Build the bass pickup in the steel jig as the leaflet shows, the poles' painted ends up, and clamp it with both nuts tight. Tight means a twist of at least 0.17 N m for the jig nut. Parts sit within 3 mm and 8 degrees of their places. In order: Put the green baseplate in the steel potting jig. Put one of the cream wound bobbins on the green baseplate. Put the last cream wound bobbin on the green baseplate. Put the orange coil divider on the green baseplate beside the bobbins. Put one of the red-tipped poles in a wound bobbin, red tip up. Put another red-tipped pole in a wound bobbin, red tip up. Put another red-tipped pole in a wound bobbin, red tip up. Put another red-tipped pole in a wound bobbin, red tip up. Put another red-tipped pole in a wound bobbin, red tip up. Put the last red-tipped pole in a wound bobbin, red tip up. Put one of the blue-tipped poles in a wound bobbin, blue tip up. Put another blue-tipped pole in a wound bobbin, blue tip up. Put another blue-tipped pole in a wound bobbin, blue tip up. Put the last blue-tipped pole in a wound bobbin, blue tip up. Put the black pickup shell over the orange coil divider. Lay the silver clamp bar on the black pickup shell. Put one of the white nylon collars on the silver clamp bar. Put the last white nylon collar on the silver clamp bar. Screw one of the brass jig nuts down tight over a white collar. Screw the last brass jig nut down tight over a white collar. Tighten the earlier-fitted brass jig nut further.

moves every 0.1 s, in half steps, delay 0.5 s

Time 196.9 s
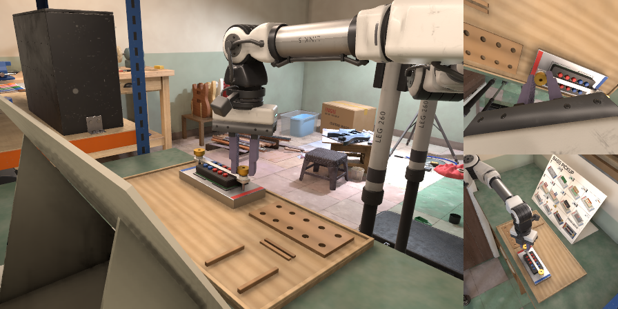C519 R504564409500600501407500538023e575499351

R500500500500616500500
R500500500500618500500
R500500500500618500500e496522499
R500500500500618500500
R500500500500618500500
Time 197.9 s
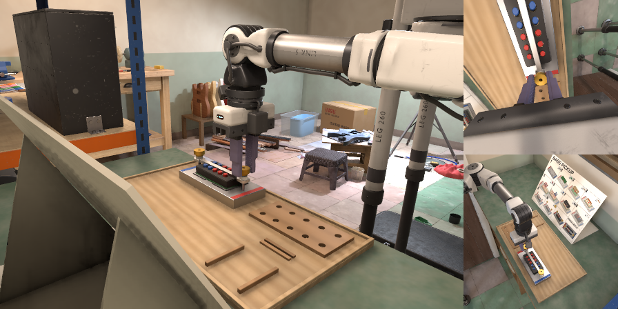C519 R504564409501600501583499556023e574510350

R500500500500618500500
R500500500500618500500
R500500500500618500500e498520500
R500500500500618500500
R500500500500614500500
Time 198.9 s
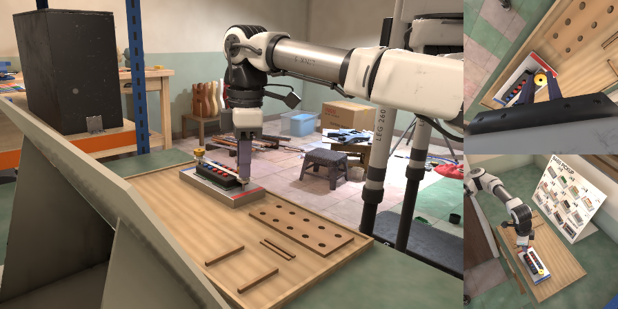C519 R504565409500600500500500400023e573516350

hold
R500500500500500500514
R500500500500500500509
hold
hold
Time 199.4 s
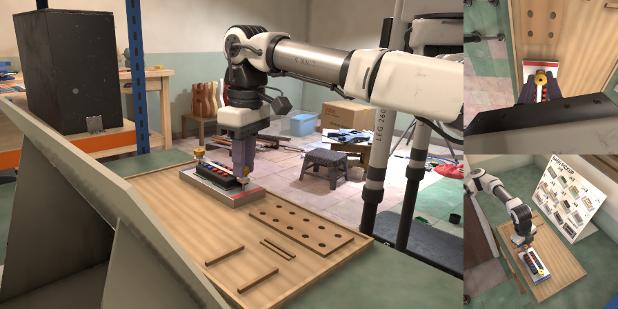C519 R504565409500600501445501416023e573517350

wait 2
R500500500500480500500
R500500500500442500500
R500500500500412500500
R500500500500396500500
R500500500500388500500e500496500
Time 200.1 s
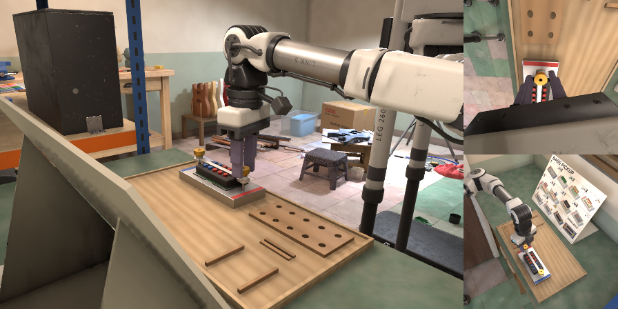C519 R504565409500600501445501416032e573517350

R500500500500386500500
R498498500502386500500
R500498500500386500500
R500500500500386500500e500494500
R500500500500386500500
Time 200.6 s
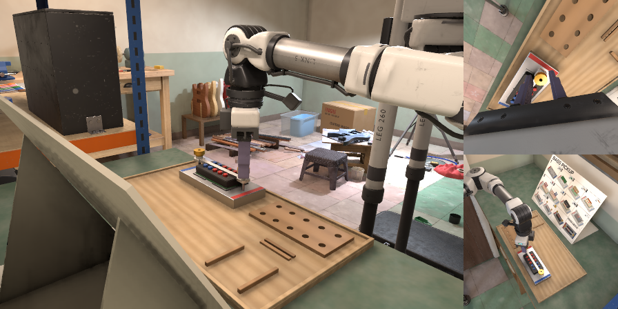C519 R504565409500600500509500400032e573515350

R500500500500386500500
R502500500500386500500
R500500500500386500500e502498498
R500500500500386500500
R500500500500386500500
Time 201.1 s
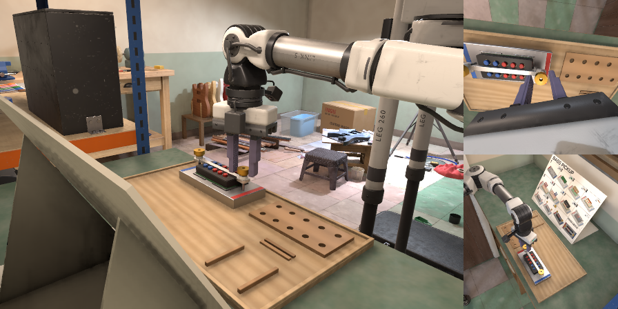C519 R504564409500600500591500458032e573513350

R500500500500386500500
R502500500500386500500
R500500500500386502500e502492500
R500500500500386502500
R500500500500386500500
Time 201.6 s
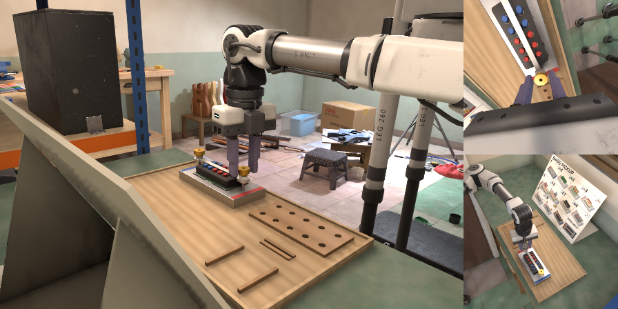C519 R504564409501600500581499558032e573511350

R500500500500386500500
R500500502500386500500
R500500500500386500500e502490500
R500500500500386500500
R500500500500386500500
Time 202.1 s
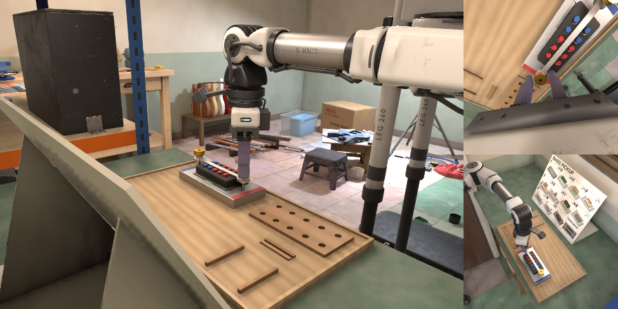C519 R504564409500600501490499599032e574507350

R500500500500386500500
R500500500500392500500
R500500500500406500500
R500500500500428500500e502494500
R500500500500456500500
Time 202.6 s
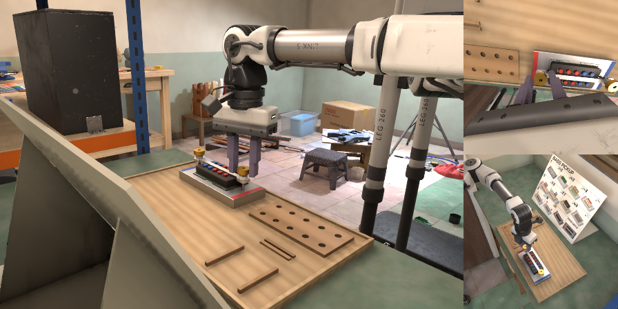C519 R504564409500600501409500541032e574503350

R500500500500480500492
hold
hold
R500500500500500500500
hold
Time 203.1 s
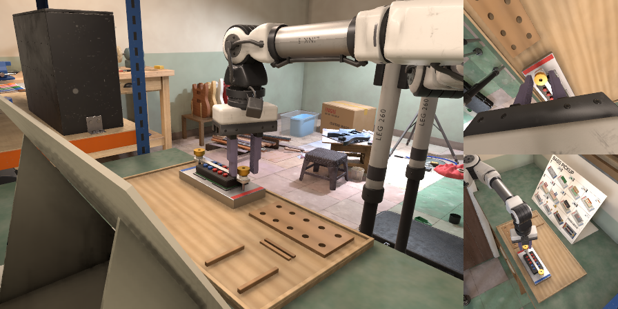C519 R504564409500600501408500460032e575499351

R500500500500500500492
hold
R500500500500500500492
R500500500500520500500
R500500500500558500500
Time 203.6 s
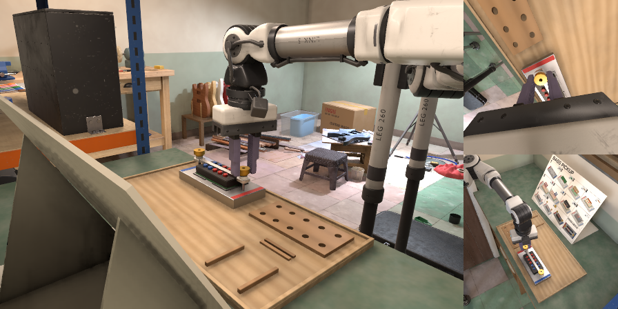C519 R504564409500600501411500455024e575499351

R500500500500590500500
R500500500500608500500
R500500500500614500500
R500500500500616500500
R500500500500616500500
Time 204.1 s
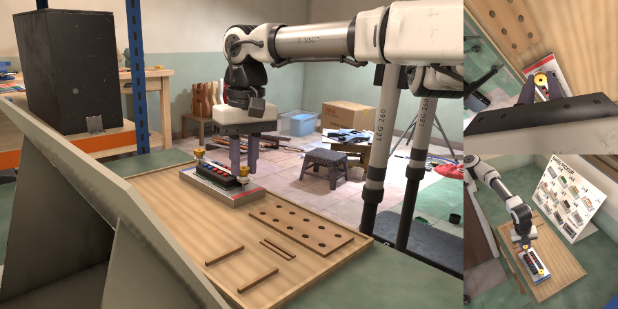C519 R504564409500600501406500465023e575499351

R500500500500616500500
R500500500500616500500e498522498
R500500500500618500500
R500500500500618500500
R500500500500616500500
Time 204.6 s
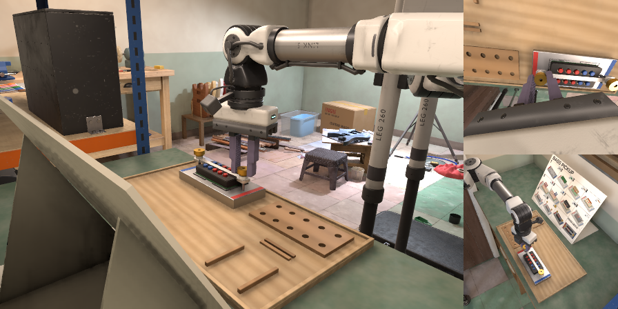C519 R504564409500600501420500560023e575503350

R500500500500616500500
R500500500500616500500
R500500500500616500500
R500500500500616500500
R500500500500616500500
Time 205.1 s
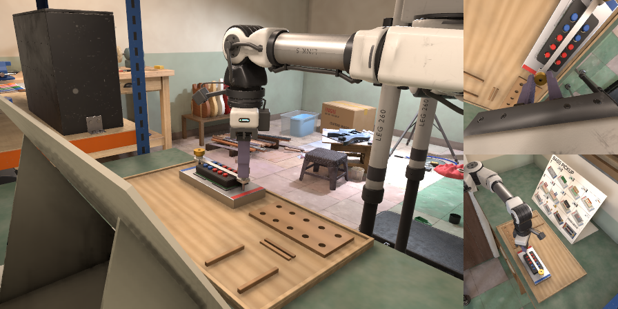C519 R504565409501600501515499599023e574507350

R500500500500616500500e496516501
R500500500500618500500
R498500500500618500500
R498500500500616500500
R498500500500616500500
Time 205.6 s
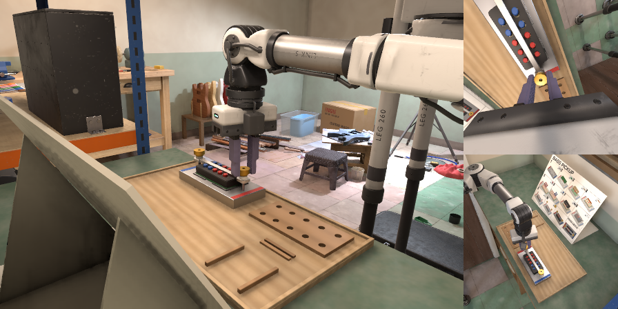C519 R504565409501600501594499534023e574510350

R500500500500616500500
R500500500500616500500
R500500500500616500500
R500500500500616500500e500516498
R500500500500608500500
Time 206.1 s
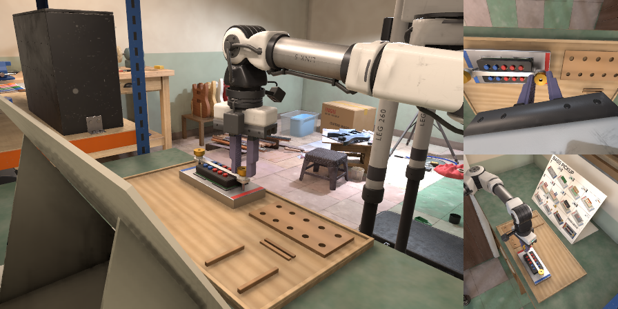C519 R504565409501600501575500434023e573513350

R500500500500590500500
R500500500500562500500
R500500500500530500500
hold
hold
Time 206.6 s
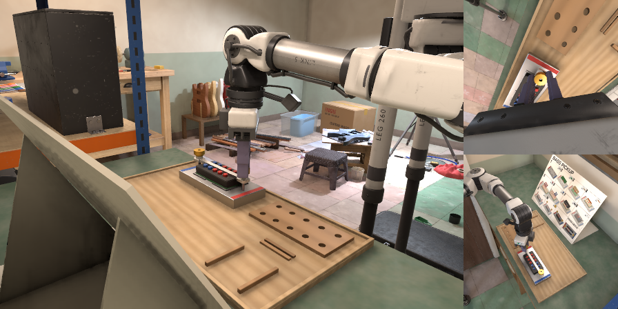C519 R504565409500600501479501402023e573516350

R500500500500498500514
R500500500500498500509
hold
hold
hold
hold
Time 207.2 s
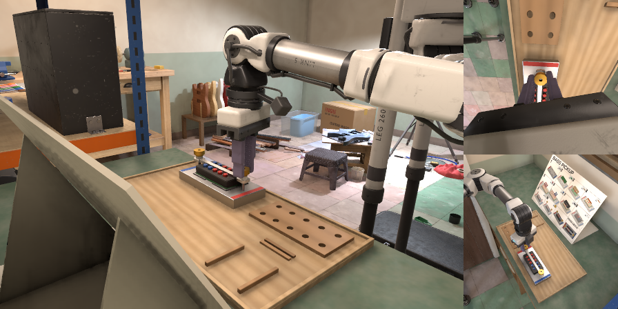C519 R504565409500600501444501417023e573517350

R500500500500494500500
R500500500500462500500
R500500500500426500500
R500500500500402500500
R500500500500392500500e500496500
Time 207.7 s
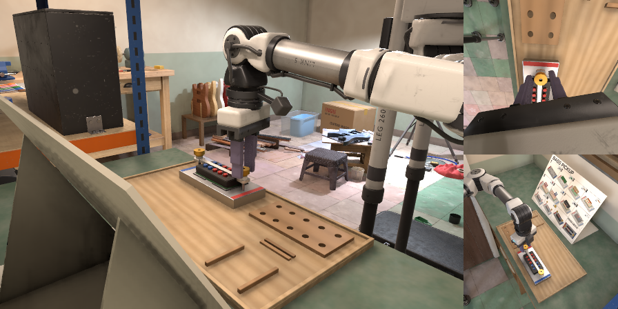C519 R504565409500600501445501417032e573517350

R500500500500388500500
R498500500500386500500
R500500500500386500500
R500500500500386500500e502496498
R500500500500386500500
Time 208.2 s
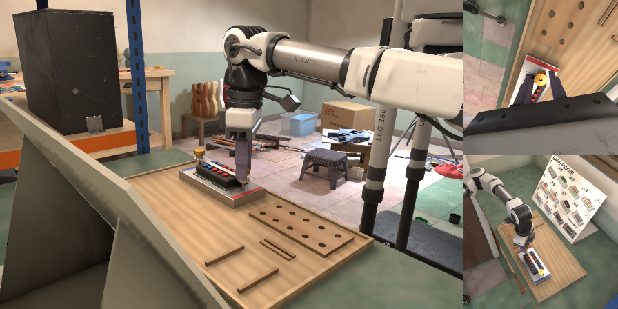C519 R504565409500600500488500401032e573515350

R500500500500386500500
R502500500500386500500
R502500500500386500500e502492500
R500500500500386500500
R498498500500386500500e500494500
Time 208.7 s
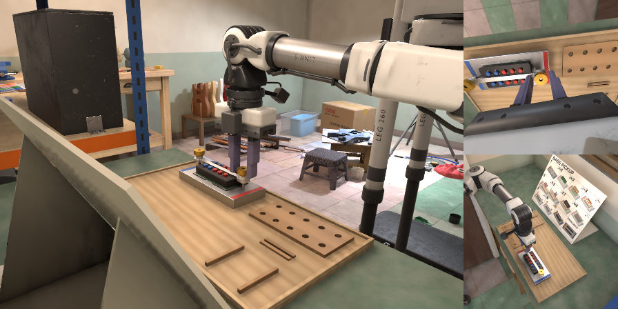C519 R504565409501600500580500440032e573513350

R500498500500386500500
R502500500500386502500
R502502500500386502500
R500500500500386500500e502490500
R500500500500386500500
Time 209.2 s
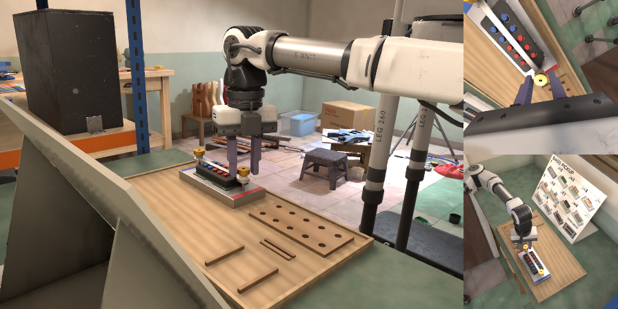C519 R504565409501600500592499539032e573511350

R500500502500386500500
R500500500500386500500e502488500
R498500500500386500500
R498500500500386500500
R500500500500386500500e502488500
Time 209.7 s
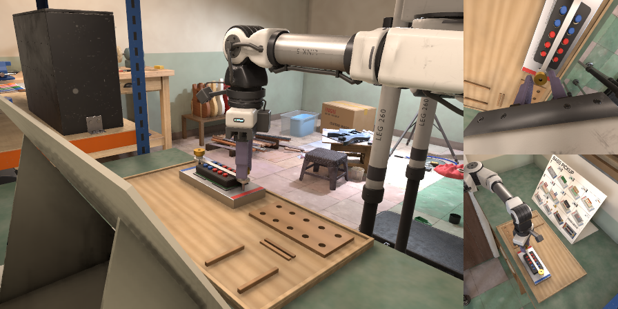C519 R504565409501600501511499599032e574508350

R500500500500386500500
R500500500500388500500
R500500500500398500500
R500500500500414500500
R500500500500442500500
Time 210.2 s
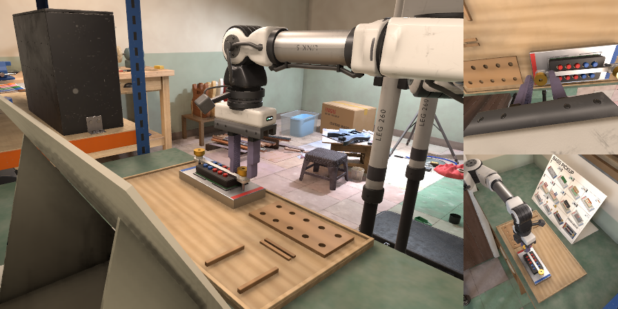C519 R504565409501600501419500559032e574504350

R500500500500470500492
R500500500500488500500
hold
R500500500500500500492
R500500500500500500492
